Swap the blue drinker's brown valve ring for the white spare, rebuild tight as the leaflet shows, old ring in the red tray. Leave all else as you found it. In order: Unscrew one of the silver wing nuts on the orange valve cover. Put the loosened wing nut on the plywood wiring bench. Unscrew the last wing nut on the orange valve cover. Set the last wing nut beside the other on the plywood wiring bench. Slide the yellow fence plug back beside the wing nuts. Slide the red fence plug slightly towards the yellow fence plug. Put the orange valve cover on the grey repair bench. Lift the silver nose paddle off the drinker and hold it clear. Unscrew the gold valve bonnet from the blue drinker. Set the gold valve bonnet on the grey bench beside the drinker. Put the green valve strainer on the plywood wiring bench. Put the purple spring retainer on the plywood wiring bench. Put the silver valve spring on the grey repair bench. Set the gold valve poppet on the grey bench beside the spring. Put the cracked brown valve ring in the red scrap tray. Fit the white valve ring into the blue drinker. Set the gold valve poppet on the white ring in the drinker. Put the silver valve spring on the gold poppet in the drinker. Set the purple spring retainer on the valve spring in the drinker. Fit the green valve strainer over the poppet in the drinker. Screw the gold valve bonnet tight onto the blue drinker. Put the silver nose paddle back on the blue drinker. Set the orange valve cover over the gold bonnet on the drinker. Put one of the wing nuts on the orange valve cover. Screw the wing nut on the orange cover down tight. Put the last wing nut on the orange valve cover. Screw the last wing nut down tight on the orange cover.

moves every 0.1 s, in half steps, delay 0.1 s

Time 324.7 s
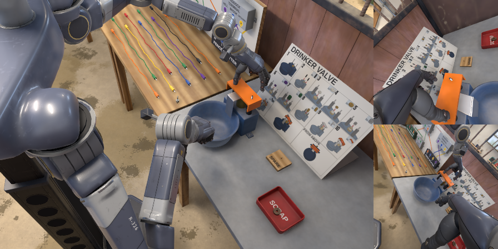C551 R504689385500600500553500585096t516488623i524605624m506606626r490540566l479540559e482665290 L556696458500600500404500529082t520501625i524403626m506403626r490460566l479461559e461626497

L492498514t497506498
L495498507t495505498
Lt494504499
Lt494504499
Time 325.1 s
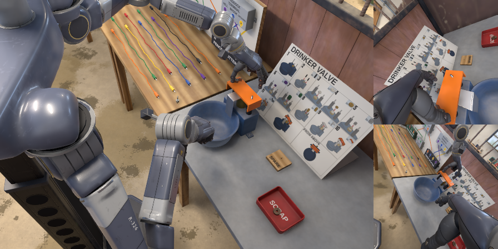C551 R504689385500600500553500585096t516488623i524605624m506606626r490540566l479540559e482665290 L555696460500600500404500528086t519504624i524403626m506403626r490460566l479461559e460627498

Lt494503500
Lt494502500
L499498508t494501500
L501498513t495500499
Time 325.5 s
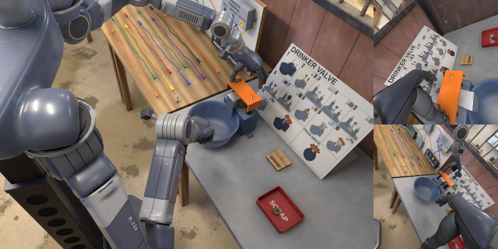C551 R504689385500600500553500585096t516488623i524605624m506606626r490540566l479540559e482665290 L555696460500600500404500528088t516506624i524403626m506403626r490460566l479461559e460627498

L504498517t495499499
L507498516
L510500513t495499500
L513500510t495498500
